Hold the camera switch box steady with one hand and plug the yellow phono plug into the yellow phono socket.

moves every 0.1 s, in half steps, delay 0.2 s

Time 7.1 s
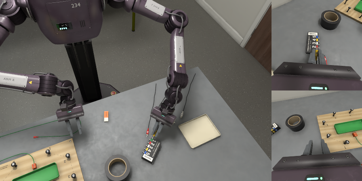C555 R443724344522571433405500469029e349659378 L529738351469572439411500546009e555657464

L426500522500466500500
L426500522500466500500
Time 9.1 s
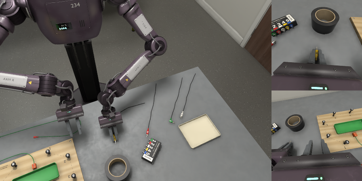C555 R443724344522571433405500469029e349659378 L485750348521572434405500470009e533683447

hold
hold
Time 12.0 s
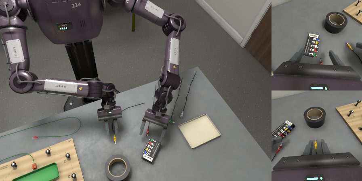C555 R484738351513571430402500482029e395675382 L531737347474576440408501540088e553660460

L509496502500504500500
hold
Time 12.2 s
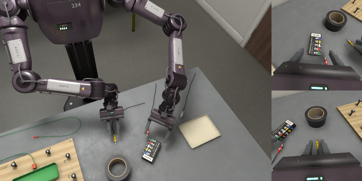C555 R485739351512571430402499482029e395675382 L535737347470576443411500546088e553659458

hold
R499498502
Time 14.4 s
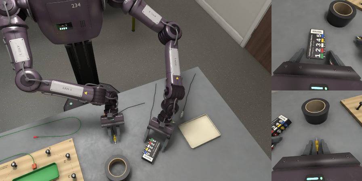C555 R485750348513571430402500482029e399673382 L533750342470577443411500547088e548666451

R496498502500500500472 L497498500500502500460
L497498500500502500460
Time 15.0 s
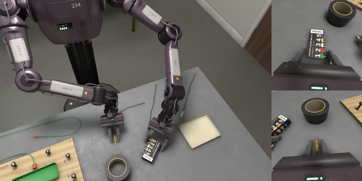C555 R485750348513571430402500482012e398673382 L533750342470577444412500547067e548666451

L497498500501500498490
L499498502500500500490
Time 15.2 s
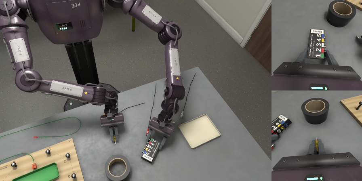C555 R485750348513571430402500482010e398673382 L533750342470577443412500547062e548666451

L499500502500500500490
hold
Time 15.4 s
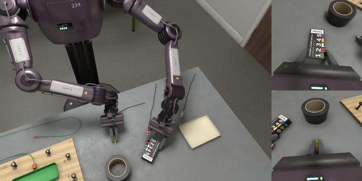C555 R485750348513571430402500482010e398673382 L533750342470577443412500547062e548666451

hold
hold
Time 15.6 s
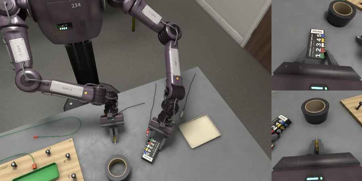C555 R485750348513571430402500482010e398673382 L533750342470577443412500547062e548666451

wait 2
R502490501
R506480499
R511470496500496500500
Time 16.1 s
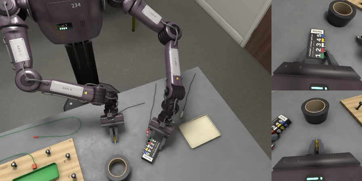C555 R485750348513571430402500482010e399673382 L533750342470577443412500547062e548666451

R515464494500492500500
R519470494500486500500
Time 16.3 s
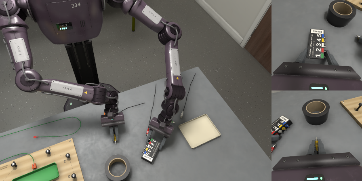C555 R486747348513571430402500481010e399672381 L533750342470577443412500547062e548666451

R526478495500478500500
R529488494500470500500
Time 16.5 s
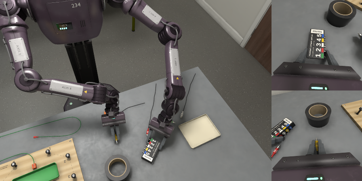C555 R488744347516571431403500477010e399671380 L533750342470577443412500547062e548666451

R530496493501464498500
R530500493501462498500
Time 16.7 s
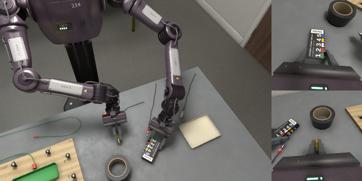C555 R492742346522571433405499468010e399667378 L533750342470577443412500547062e548666451

R529500494501462498500
R528502496500464500500
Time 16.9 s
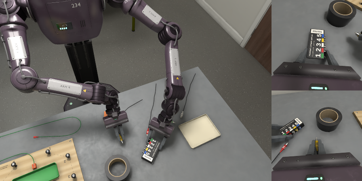C555 R495742345532571437411500455010e399663376 L533750342470577443412500547062e548665451

R530502497498464499500
R531500496500462497500
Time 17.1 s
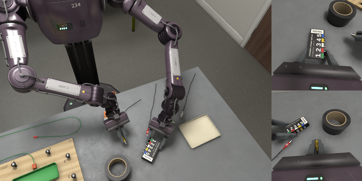C555 R499742344540571442418500443010e399659374 L533750342470577443412500547062e548665451

R528500496501462498500
R528502496500464500500
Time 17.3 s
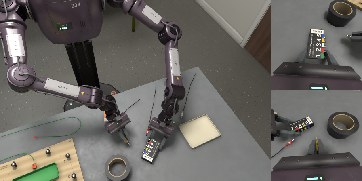C555 R502743344548570448427500432010e399657374 L533750342470577444412500547062e548665451

R528504496500468500500
R529508494500474500500
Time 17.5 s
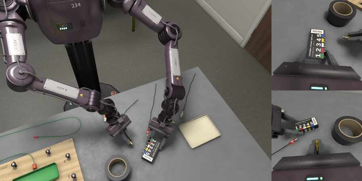C555 R506743343555571456437500422010e400655373 L533750342470577444412500547062e548665451

R528514493500480500500
R523518492500488500500
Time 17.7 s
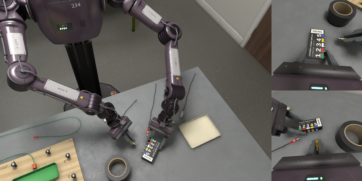C555 R509744342560571462447500415010e402655374 L533750342470577444412500547062e548665451

R519516492
R512510494
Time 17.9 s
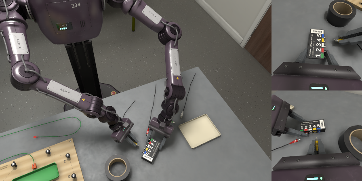C555 R513746341562571467453500412010e406657376 L533750342470577444412500547062e548665451

R505504496
hold
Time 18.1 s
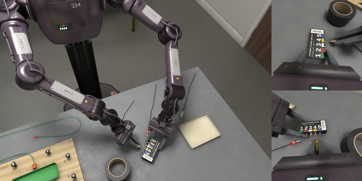C555 R515748340562571467453500411010e408658378 L533750342470577444412500547062e548665451

hold
hold
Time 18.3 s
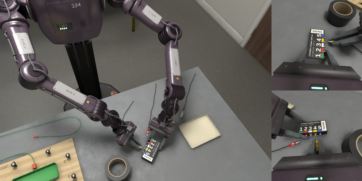C555 R516748340562571467453500412010e409659378 L533750342470577444412500547062e548665451

hold
hold
hold
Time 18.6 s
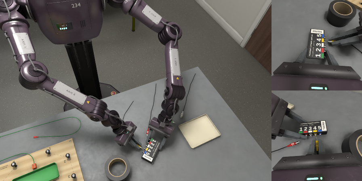C555 R515748340562571467453500412010e409659378 L533750342470577444412500547062e548665451

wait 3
R502498504
R506498505
R506498502
R504498498
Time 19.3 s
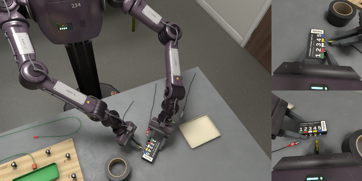C555 R516748340562571467453500412010e410659379 L533750342470577444412500547062e548665451

R503498500
R503498500 L496498502
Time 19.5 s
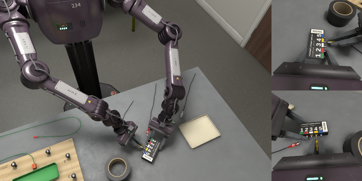C555 R517748340562571467453500412010e411659379 L533750342470577444412500547062e548665451

R504496498 L495500504
R508496496 L492500504500502500500
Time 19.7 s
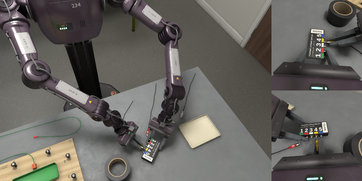C555 R518748339562571467453500412010e411659380 L533750342470577444412500547062e548665451

R509492494500500497500 L486502505502504501500
R509488494498500496500 L482506507
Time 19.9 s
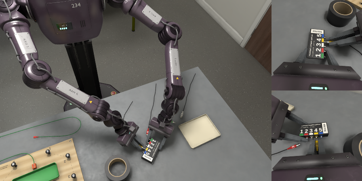C555 R519748339562571467453500412010e413659380 L532750342470577443412500547062e548665451

R513484492496500495500 L476508509500508503500
R516482492494500491500 L472510511502510504500
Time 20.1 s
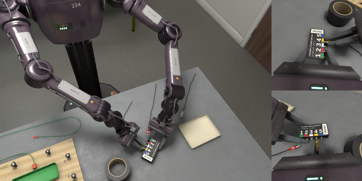C555 R519748339562571467453500412010e413659381 L532750342470577443412500547062e548666451

R519480492 L468510513503512502500
R519480492498498493500 L466512515
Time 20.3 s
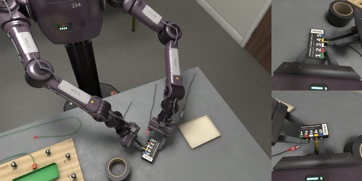C555 R520748338562571467453500412010e413659381 L532750342470576443412500547062e548666451

R518478493500498497500 L466512515505512504500
R518478493500502497500 L464514515505514504500
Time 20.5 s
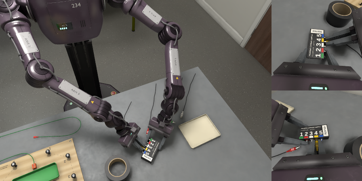C555 R520748338563570467454499411010e414659381 L532750342470576443412500547062e548666452

R516480495498504493500
R516480495496504489500
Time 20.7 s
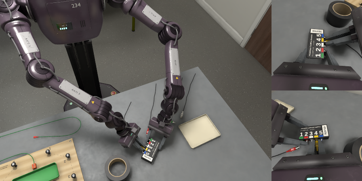C555 R520748338561572468454499411010e415659382 L532750342469576442412499547062e548666452

L464514515506514502500
R516480495496498489500 L465514514
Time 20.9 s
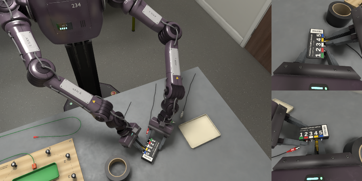C555 R520748338561572467453500412010e415659381 L532750342469576442412500547062e548666452

R512488497496498492500 L476510509504508501500
R507494500499500494500 L488504506504504498500
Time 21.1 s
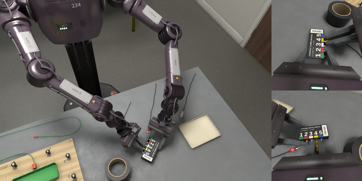C555 R520748338561572467453500412010e414659381 L532750342469576443412500547062e548666452

R502500504500500497500 L498500503504502498500
R499506504500500500500 L507496498501498498500
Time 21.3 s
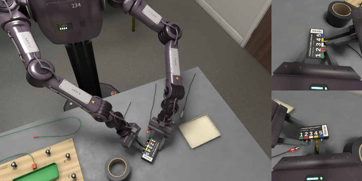C555 R520748338562571467454500411010e414659381 L532750342470576443412500547062e548666451

L507494498
R494504505
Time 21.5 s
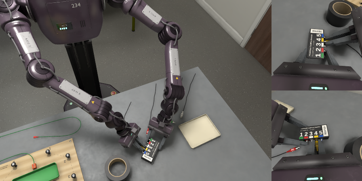C555 R520748338563571467453500412010e415660382 L532750342470577444412500547062e548665451

L504494498
hold
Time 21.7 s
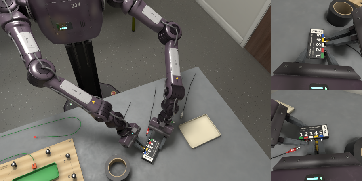C555 R521748338563570467453500412010e415660382 L533750342470577444412500547062e548665451

hold
R495502504502500501516 L500496500
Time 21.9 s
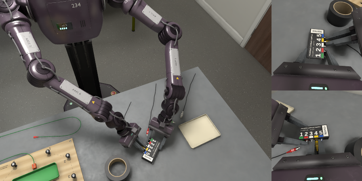C555 R521748338563570467453500412010e415660382 L533750342470577444412500547062e548665451

R496500502 L497498500500500500500
L494498501
L494498501500500500518
hold
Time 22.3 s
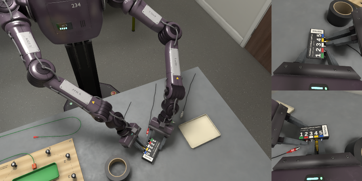C555 R521748338563570467453500412010e415660382 L533750342470577444412500547062e548665451

R496496502
hold
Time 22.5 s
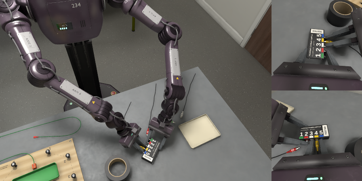C555 R521749338563571467453501412026e415660382 L533750342470577444412500547062e548665451

hold
hold
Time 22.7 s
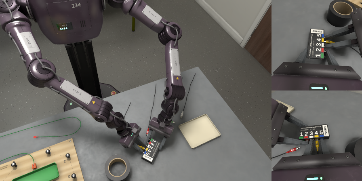C555 R521749338563571468453501411026e415660382 L533750342470577444412500547068e548665451

hold
R495492504
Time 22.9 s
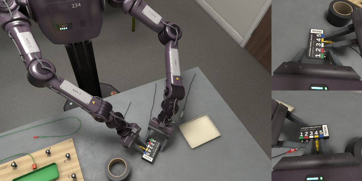C555 R521749338563571467453501412026e415660382 L532750342470577444412500547080e548665451

R490484507
R483472510
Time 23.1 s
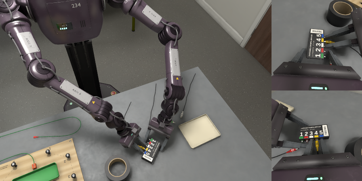C555 R521748338563571467453501412026e414660382 L532750342470577444412500547080e548665451

R476464512500500500534
R467450518 L498490503
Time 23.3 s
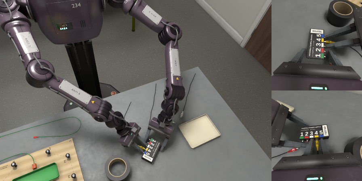C555 R520746339563571467453501412026e411658379 L533750342470577444412500547080e548665451

R459440524 L498482506
R457436528e453454470 L498470513
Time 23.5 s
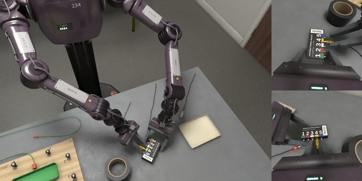C555 R517742340562571467453500412026e406654375 L532750342470577444412500547080e548665451

R458440526e458456476 L496460522
R467454520 L494448535
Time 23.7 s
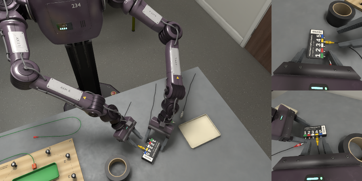C555 R512735343563571467453500412053e400648371 L532748343470577444412500547080e549664453

R478470513 L494440545
R490484507 L494438551
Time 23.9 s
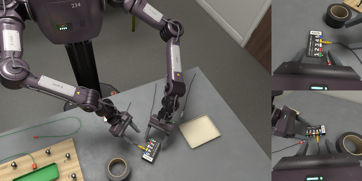C555 R508729345563571467453500412060e395644369 L532743346470577444412500547080e552661457

L493444552
L494458541
